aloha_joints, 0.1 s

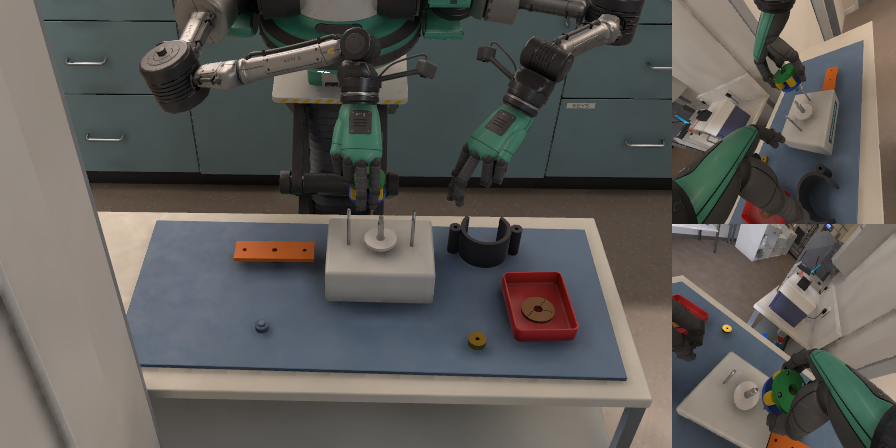R joints 91 14 -72 100 49 -101 75, 502 58 1015, -2 -1 -100, 100 0 -2, 51, tips 15 14 124, 24 80 125, 6 80 125, -10 43 56, -22 42 51. L joints 70 81 -52 120 97 -64 -9, 453 243 994, -1 0 -100, -69 72 0, 96, tips 15 9 124, 24 -104 125, 6 -104 126, -10 -41 66, -22 -39 59. Torso joints 228. Base. Camera 1473 51 1808, -75 -3 -67, -4 100 -1
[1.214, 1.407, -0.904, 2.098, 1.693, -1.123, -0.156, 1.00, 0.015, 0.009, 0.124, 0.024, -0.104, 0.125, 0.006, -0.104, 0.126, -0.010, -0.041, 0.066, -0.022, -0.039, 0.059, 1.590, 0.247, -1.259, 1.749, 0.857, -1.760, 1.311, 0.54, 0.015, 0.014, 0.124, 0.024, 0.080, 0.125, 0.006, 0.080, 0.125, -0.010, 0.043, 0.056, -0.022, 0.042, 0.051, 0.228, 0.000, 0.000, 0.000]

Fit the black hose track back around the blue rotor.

[1.110, 1.479, -0.943, 2.076, 1.763, -1.011, -0.367, 1.00, 0.015, 0.009, 0.124, 0.024, -0.104, 0.125, 0.006, -0.104, 0.126, -0.010, -0.041, 0.066, -0.021, -0.039, 0.059, 1.556, 0.191, -1.302, 1.691, 0.802, -1.713, 1.333, 0.38, 0.015, 0.028, 0.122, 0.023, 0.072, 0.124, 0.006, 0.074, 0.124, -0.011, 0.042, 0.056, -0.021, 0.042, 0.051, 0.228, 0.000, 0.000, 0.000]
